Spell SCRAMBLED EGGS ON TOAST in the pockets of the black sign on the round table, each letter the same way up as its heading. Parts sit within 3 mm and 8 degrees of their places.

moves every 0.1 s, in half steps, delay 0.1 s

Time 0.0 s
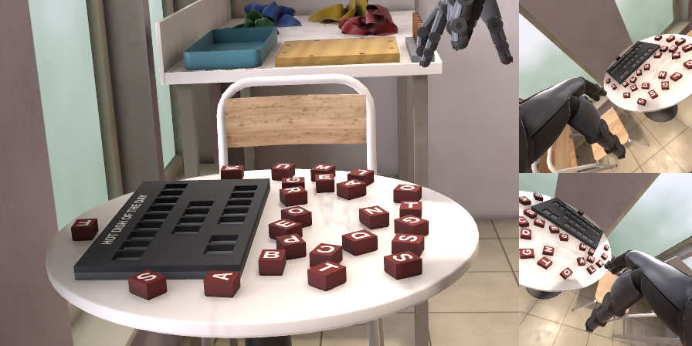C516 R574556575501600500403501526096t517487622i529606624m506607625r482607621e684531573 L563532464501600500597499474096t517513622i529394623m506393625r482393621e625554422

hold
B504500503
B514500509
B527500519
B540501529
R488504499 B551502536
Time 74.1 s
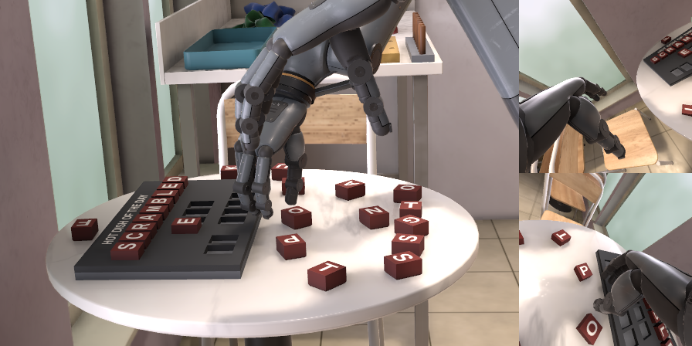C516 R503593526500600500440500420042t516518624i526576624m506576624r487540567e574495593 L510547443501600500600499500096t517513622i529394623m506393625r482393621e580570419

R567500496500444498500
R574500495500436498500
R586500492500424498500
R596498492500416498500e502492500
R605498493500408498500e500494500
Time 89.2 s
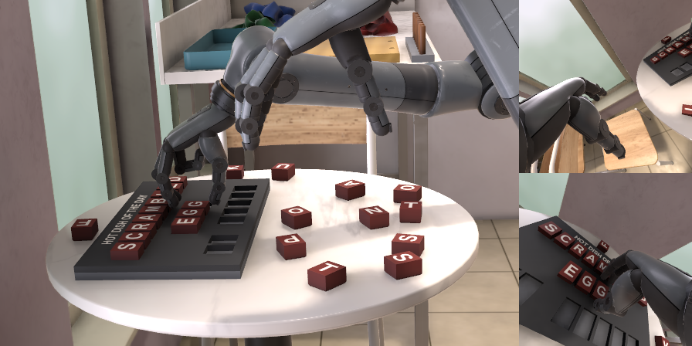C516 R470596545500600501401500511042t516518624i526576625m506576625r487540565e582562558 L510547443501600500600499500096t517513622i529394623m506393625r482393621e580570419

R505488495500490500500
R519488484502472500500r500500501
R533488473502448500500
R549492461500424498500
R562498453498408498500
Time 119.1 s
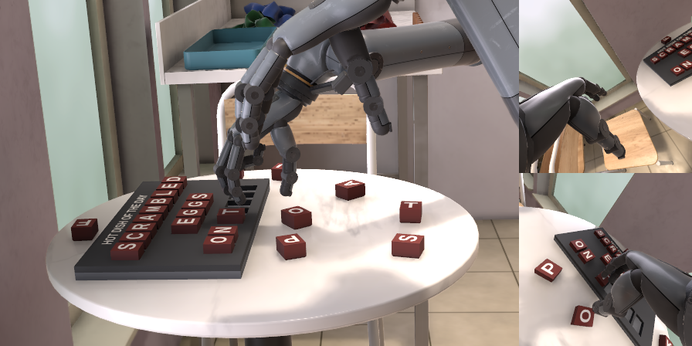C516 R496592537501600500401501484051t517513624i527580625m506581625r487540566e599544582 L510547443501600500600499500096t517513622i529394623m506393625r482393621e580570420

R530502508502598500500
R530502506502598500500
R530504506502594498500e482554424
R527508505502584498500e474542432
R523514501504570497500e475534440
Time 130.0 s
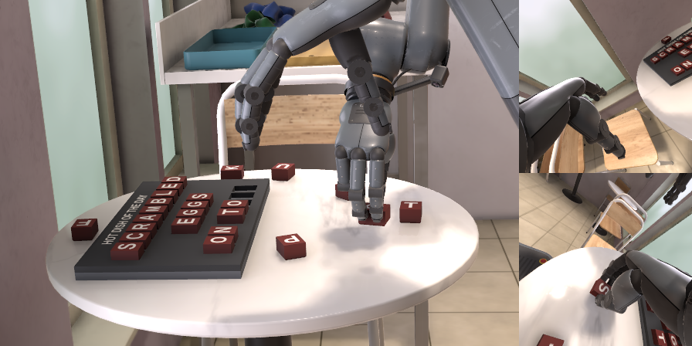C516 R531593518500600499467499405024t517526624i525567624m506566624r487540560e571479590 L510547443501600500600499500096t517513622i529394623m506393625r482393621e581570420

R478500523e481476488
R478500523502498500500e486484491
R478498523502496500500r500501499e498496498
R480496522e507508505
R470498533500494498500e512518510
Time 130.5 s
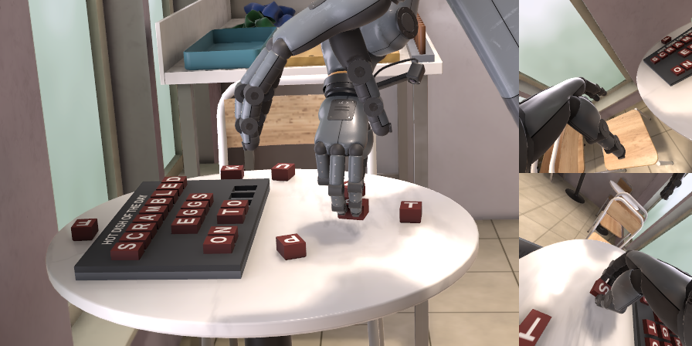C516 R524593524500600500470500405024t517526624i525567624m506566624r487541557e568475588 L510547443501600500600499500096t517513622i529394623m506393625r482393621e581570420

R445500560502490498500e506524509
R422500579500488500500e493524504
R413500585500488500500
R412498588500488500500
R414498587500488500500
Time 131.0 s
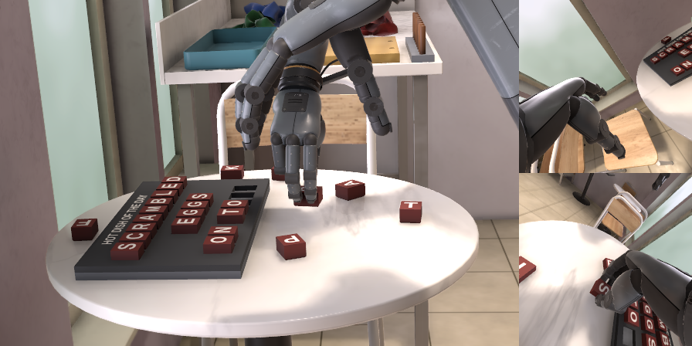C516 R508593541500600500478500402024t517526624i525567624m506566624r487542557e567481589 L510547443501600500600499500096t517513622i529394623m506393625r482393621e580570420

R417500582500488500500
R431506569502490500500
R448508554502492500500e469542488
R470508531e485534495
R491510514e496518499
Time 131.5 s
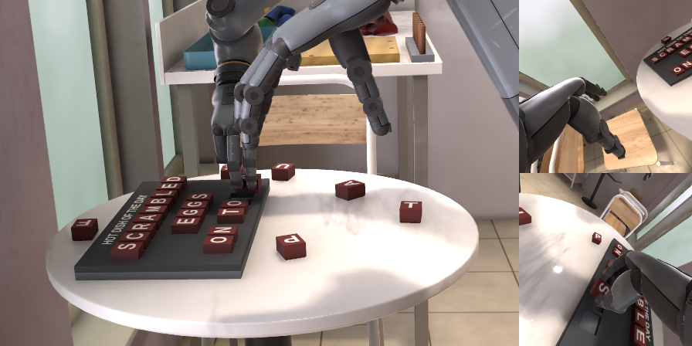C516 R487594561501600500489500401024t517526624i525567624m506566624r487542557e556493585 L510547443501600500600499500096t517513622i529394623m506393625r482393621e581570420

R499506504
R500504500
hold
hold
hold
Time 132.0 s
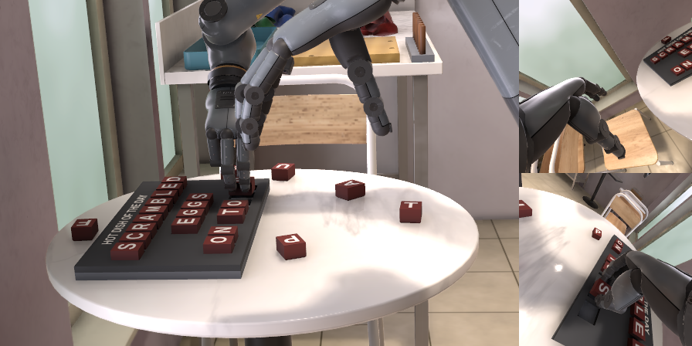C516 R487595562501600500489500401024t517526624i525567624m506566624r487542557e555494585 L510547443501600500600499500096t517513622i529394623m506393625r482393621e581570420

R498504502498496500500t501509498i500496499m500495499r500501500
R497510505498494500500t500502500i500499500m500499500r500501500
R496516503498496500500t500499500i500501500m500501500r500499500
R498518500t500499500i500501500m500501500r500499500
Rt500498500i500502500m500502500
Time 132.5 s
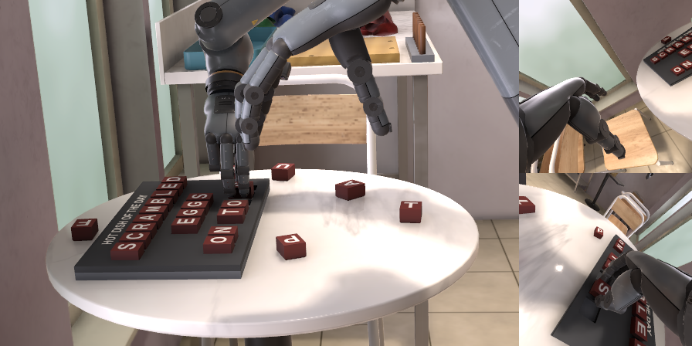C516 R486598563500600499492499400027t517524624i525568625m506568625r487542557e554496584 L510547443501600500600499500096t517513622i529394623m506393625r482393621e581570420

R500502500t500498500i500503500m500503500
Rt500496500i500504500m500505500r500500502
Rt500497500r500499505
Rr500498506
R502494500t500497500i500503500m500504500r500499506
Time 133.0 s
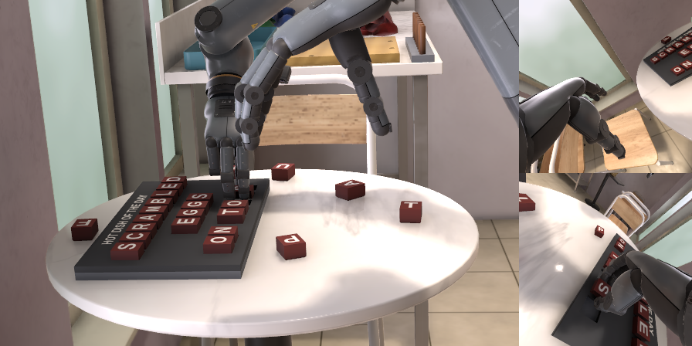C516 R486598563500600499492499400036t517520624i526573625m506573625r487541560e553497584 L510547443501600500600499500096t517513622i529394623m506393625r482393621e581570420

R504484499t500492500i501508500m500508500r500500505
R515476503500508500500
R536472505500522500500
R566478511502538500500
R597488515502556500500
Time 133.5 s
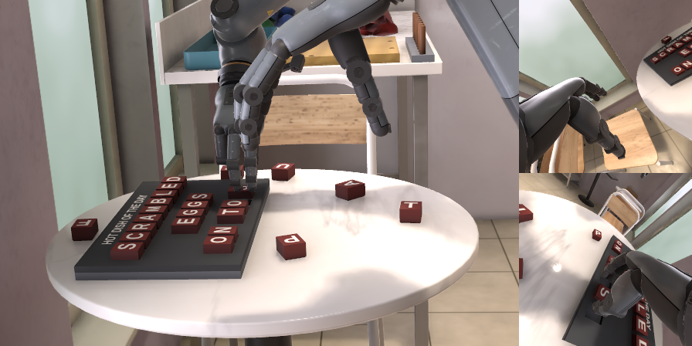C516 R491593563500600499481500402051t516513624i527580625m506581625r487540566e559493587 L510548443501600500600499501096t517513622i529394623m506393625r482393621e581570420

R618496517500568500500
R626498515500572500500
R615504513500568500500
R594510509500556500500
R560514504498536500500
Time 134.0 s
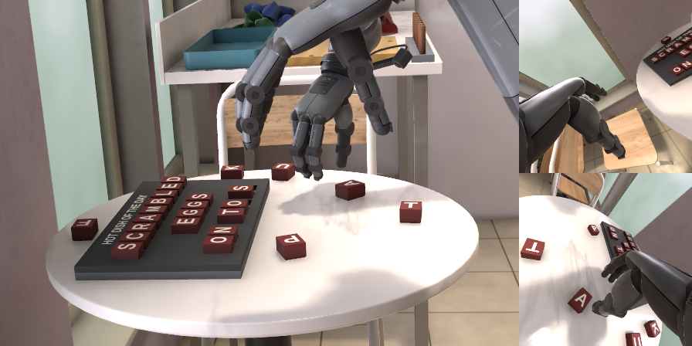C516 R525593569500600501424501435052t516512624i527581625m506581625r487540566e596476593 L510547443501600500600499500096t517513622i529394623m506393625r482393621e581570420

R529516500498518500500
R509514502500506500500
R502508502
R500504500
hold
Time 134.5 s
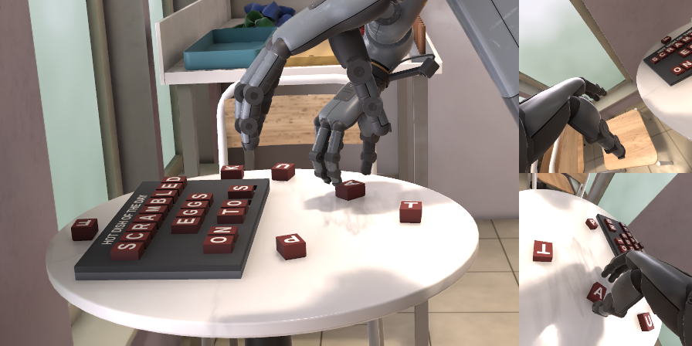C516 R528596569500600500419500441052t516512624i527581625m506581625r487540566e597476592 L510547443501600500600499500096t517513622i529394623m506393625r482393621e581570420

hold
hold
R500514500500502500500t500507500i500495500m500494500
R500524502
R500522502t500506500i500495500m500494500
R498512500t500505500i500495500m500494500
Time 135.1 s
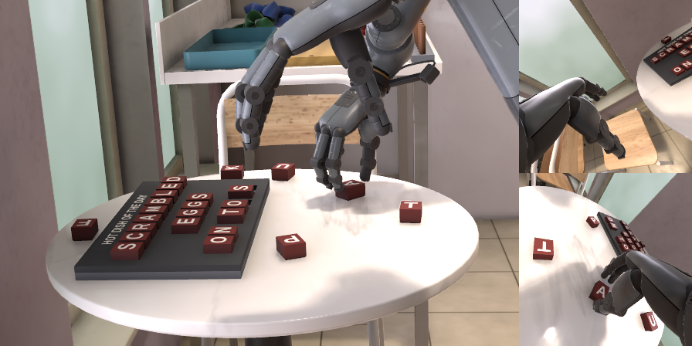C516 R529599569500600500418500442043t516517624i526577625m506576625r487540566e595477593 L510547443501600500600499500096t517513622i529394623m506393625r482393621e581570420

Rt500504500i500495500m500494500
Rt500505500i500495500m500494500
Rt500500499i500495500m500499500
Ri500498500
R494488499500504500500t501507499m500496499
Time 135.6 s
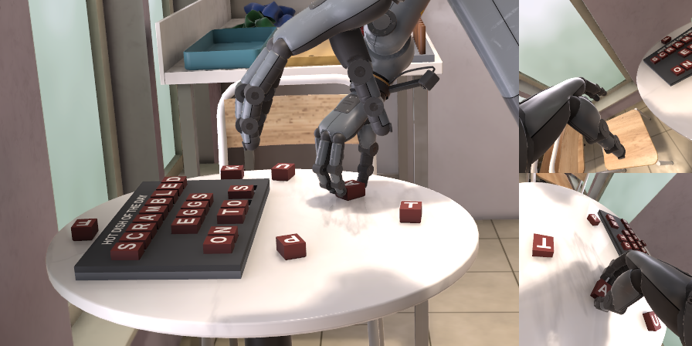C516 R528601569500600501418500442033t516520624i526570625m506570625r487540566e594478593 L510547443501600500600499500096t517513622i529394623m506393625r482393621e581570420

R487476499500508500500t501513498i500497499m500494498r500500497
R489478494500506500500t501516497i500495498m500492497
R494488493i500494498r500500497
Rr500500497
Rr500500497
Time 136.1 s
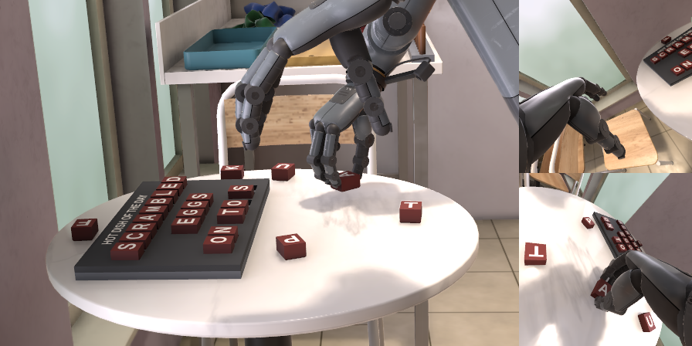C516 R526597568500600500417500445031t517522623i526570624m506569625r487540563e596476593 L510547443501600500600499500096t517513622i529394623m506393625r482393621e581570420

Rr500500497
hold
Rr500501497
hold
R498498500
R496490499r500501499
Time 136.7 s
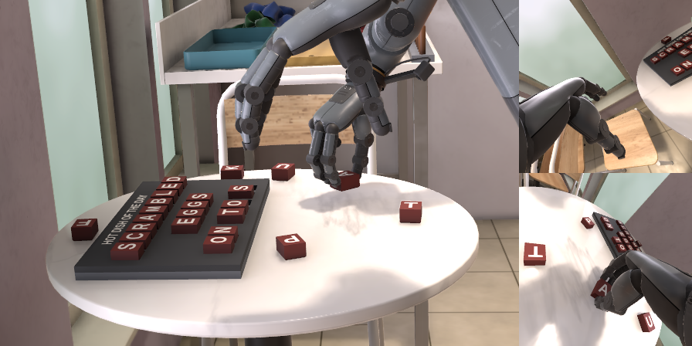C516 R526597568500600500417500445031t517522623i526570624m506569625r487541558e596476593 L510547443501600500600499500096t517513622i529394623m506393625r482393621e581570420

R489480494
R473470489
R458468484
R443480479
R432492475
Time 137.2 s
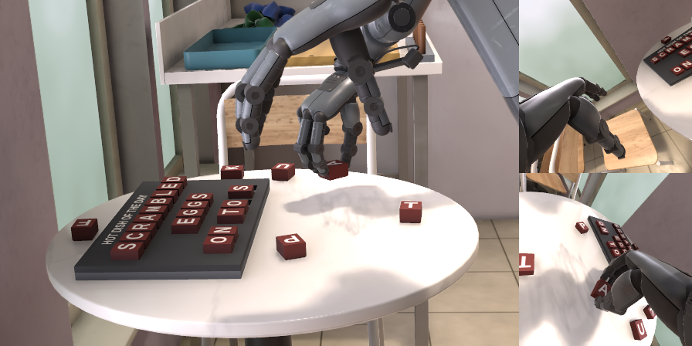C516 R520591566500600500417500445031t517522623i526570624m506569625r487542557e596475592 L510547443501600500600499500096t517513622i529394623m506393625r482393621e581570420

R423496475
R421498473
R421496473
R423496473500504502500
R432498477500512502500
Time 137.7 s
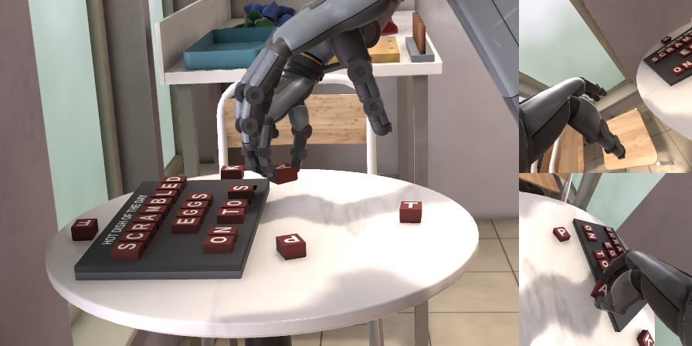C516 R500590559501600500417500445031t517522623i526570624m506569625r487542557e584485594 L510547443501600500600499500096t517513622i529394623m506393625r482393621e581570420

R441498482498524502500
R456500487500538500500
R471498490500550500500
R485498495498556502500
R496498499499556504500
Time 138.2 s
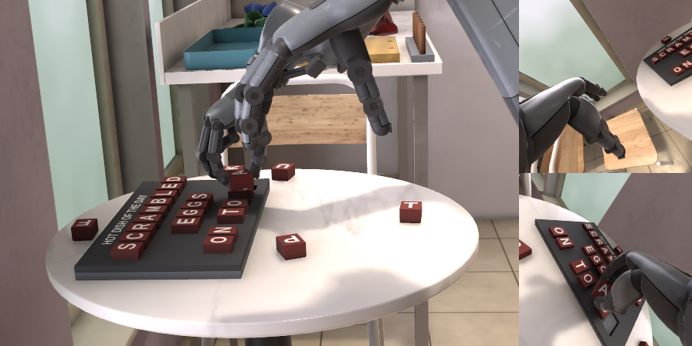C516 R485590554501600500403501475031t517522623i526570624m506569625r487542557e578497594 L510547443501600500600499500096t517513622i529394623m506393625r482393621e581570420

R500500500498550502500
R500504498498540502500
R500514498500524500500
R500524498500510500500
R500524500502504500500
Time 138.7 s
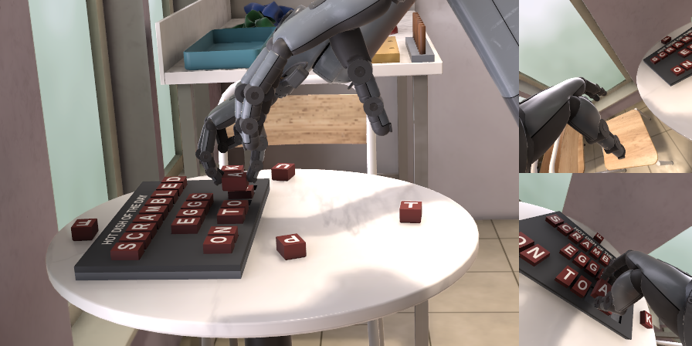C516 R485592554499600500401499510031t517522623i526570624m506569625r487542557e578503594 L510547443501600500600499500096t517513622i529394623m506393625r482393621e581570420

R500518502
R500510500
hold
hold
hold
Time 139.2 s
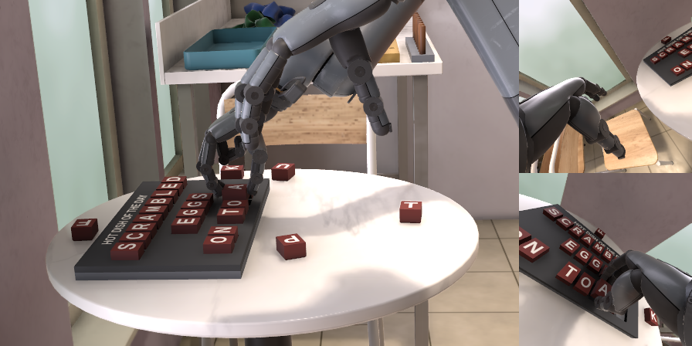C516 R485595554500600501401499511031t517522623i526570624m506569625r487542557e577505594 L510547443501600500600499500096t517513622i529394623m506393625r482393621e581570420

R500500500500500498500e502508500
Re510522500
Re520536500
Re526546499
Re528550496
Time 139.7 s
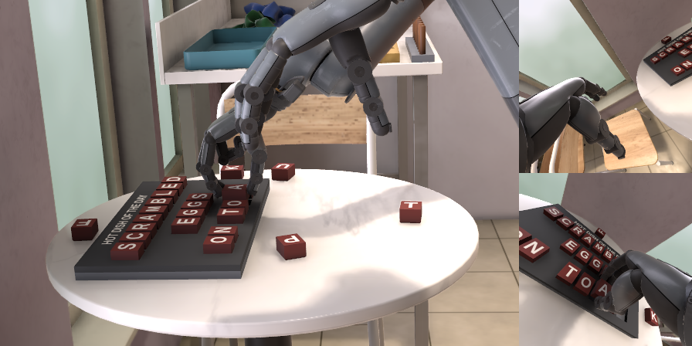C516 R485595554500600500401500511031t517522623i526570624m506569625r487542557e580510594 L510547443501600500600499500096t517513622i529394623m506393625r482393621e581570420

R500498500e529556492
Re530560488
R500500502e531566483
Re530570477
Re530574469
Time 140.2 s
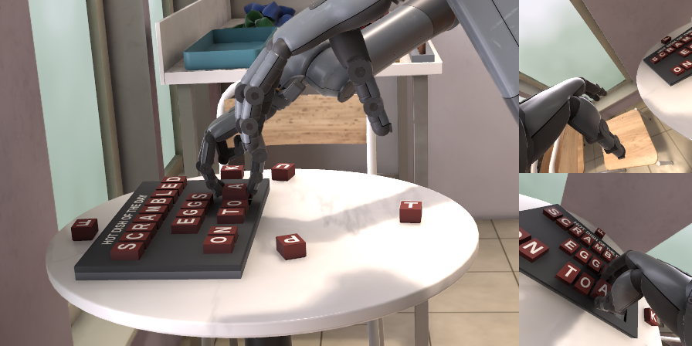C516 R485595554500600500401500511031t517522623i526570624m506569625r487542557e588525591 L510548443501600500600499500096t517513622i529394623m506393625r482393621e581570420

Re529576461
R502500500e525576454
Re522576447
R500500502e518574437
Re512570430
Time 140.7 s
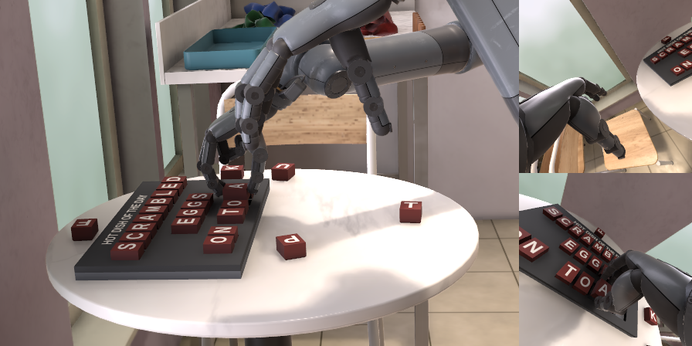C516 R485595554500600500401500511031t517522623i526570624m506569625r487542557e595546580 L510547443501600500600499500096t517513622i529394623m506393625r482393621e581570420

Re507566425
Re502560422
R502500500e500540441
R500500500e501516473
hold
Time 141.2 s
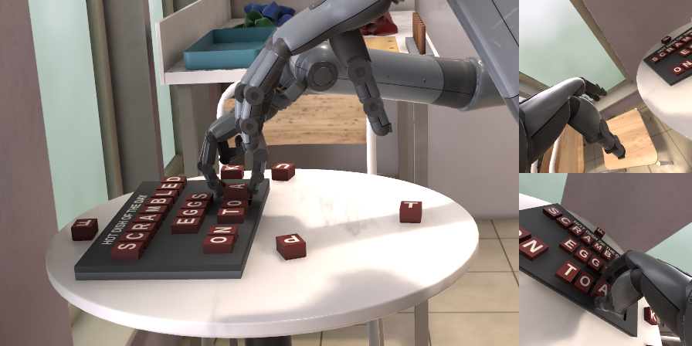C516 R485595554500600500401500511031t517522623i526570624m506569625r487542557e597562561 L510547443501600500600499500096t517513622i529394623m506393625r482393621e581570420

hold
hold
R501502496502496500500t500511498i500495499m500494498
R503508493502492500500t500504500i500498500m500498500
R501514496t500499500i500501500m500501500
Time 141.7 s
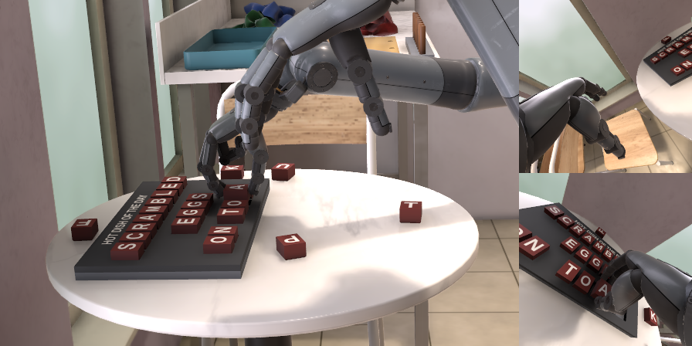C516 R485596553500600501400500509031t516522624i526570624m506569625r487542557e597562560 L510547443501600500600499500096t517513622i529394623m506393625r482393621e581570420

R500514500m500501500
R500508500t500499500i500502500m500502500
R500500500t500498500i500503500m500502500
R500492500t500496500i500504500m500504500
R500484500t500497500i500502500m500504500
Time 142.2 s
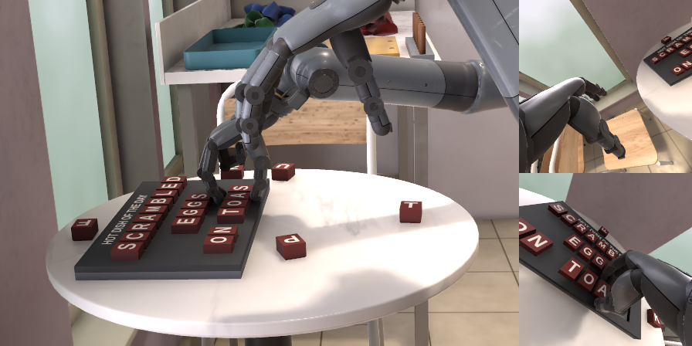C516 R485598553500600501400500507037t516519624i526573624m506572625r487542557e597562560 L510547443501600500600499500096t517513622i529394623m506393625r482393621e581570420

R500486500m500504500r500499503
Ri500501500r500499505
Rr500499505
Rr500499505
Rt501498500i500503501m500502500r500499505
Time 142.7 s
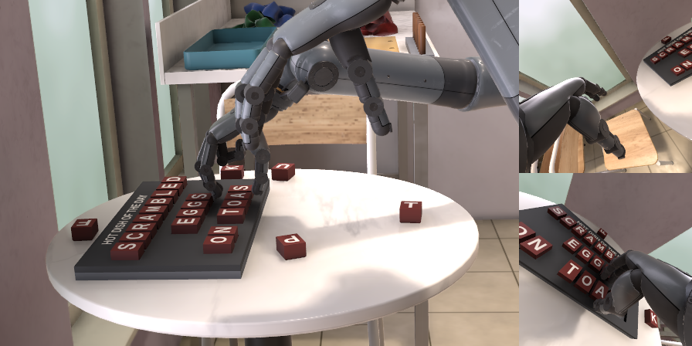C516 R485596553500600501400500507043t516517624i526576624m506577625r487541563e597562561 L510547443501600500600499500096t517513622i529394623m506393625r482393621e581570420

R504494499500502502500t501496500i500505501m500504500
R510488498500508502500i500504500
R531486492500524500500
R554488487500544498500
R580492482500564500500
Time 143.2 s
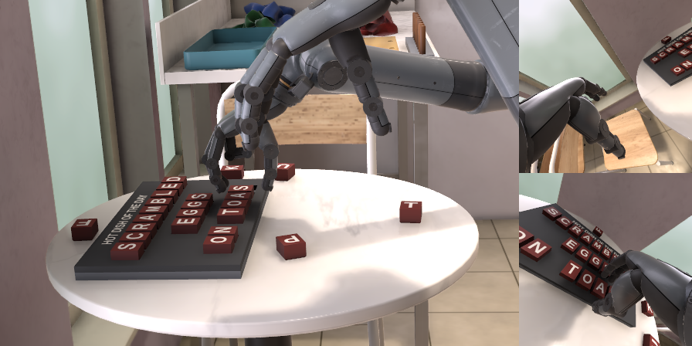C516 R492593552500600501403500526051t517513624i527580625m506581625r487540566e602564556 L510547443501600500600499500096t517513622i529394623m506393625r482393621e581570420

R598498478500578500500
R605500476500584500500
R607500474500586498500e551512422
R607500474500586498500e541502451
R605500474500586498500e533496473
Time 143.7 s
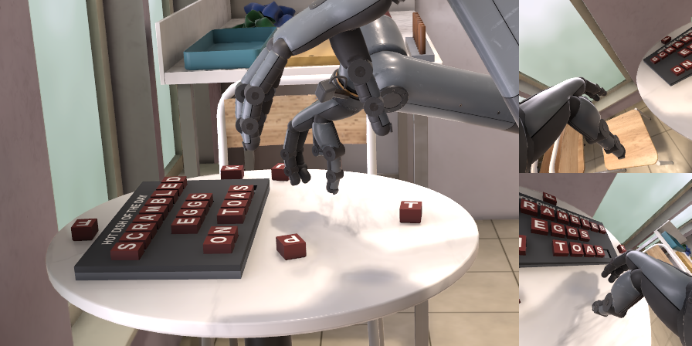C516 R517592546500600500442500582051t517513624i527580625m506581625r487540566e616569538 L510547443501600500600499500096t517513622i529394623m506393625r482393621e581570420

R605502474500586498500e528496459
R603504477500582498500e531498430
R587508478502570498500e530496416
R568514482502554498500
R541518490500532498500
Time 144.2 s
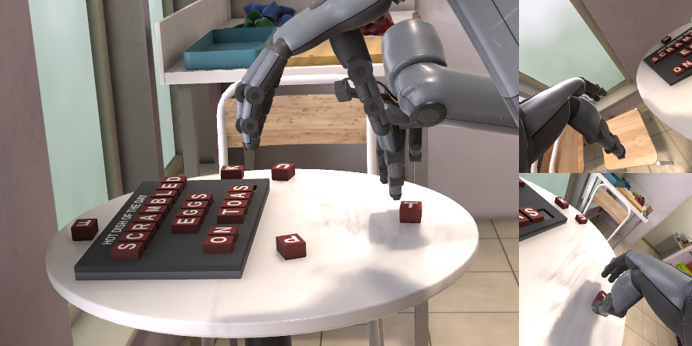C516 R544593540500600501515499599051t517513624i527580625m506581625r487540566e627566520 L510547442501600500600499500096t517513622i529394623m506393625r482393621e581570420

R518518496500514498500
R504512499
R500506500500502498500
hold
hold
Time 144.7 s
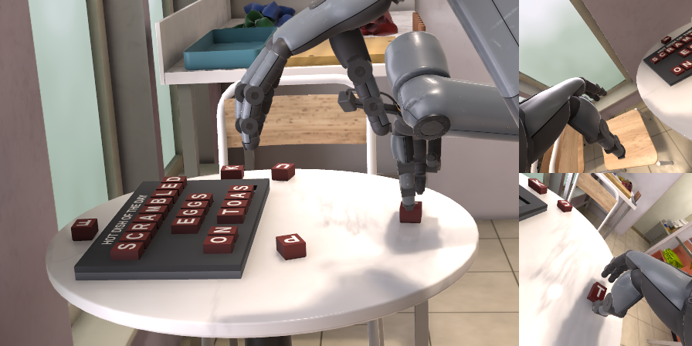C516 R547596539502600500522499598051t517513624i527580625m506581625r487540566e628566518 L510547443501600500600499500096t517513622i529394623m506393625r482393621e581570420

hold
R500514500t500506500i500495500m500494500
R502526498498498500500
R502522498t500506500i500495500m500494500
R500512500500500500500t500505500i500495500m500494500
Ri500495500m500494500
